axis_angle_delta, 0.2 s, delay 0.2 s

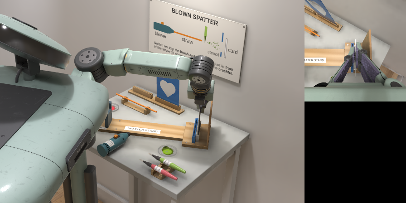R 685 -338 124, 56 5 -83, 9 -100 1, 0. Base. Camera -721 -529 956, 84 22 -50, 26 -96 2

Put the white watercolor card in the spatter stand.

position: 0.0 0.0 -0.1; gripper: 1.6
base: 0.0 0.0 0.0
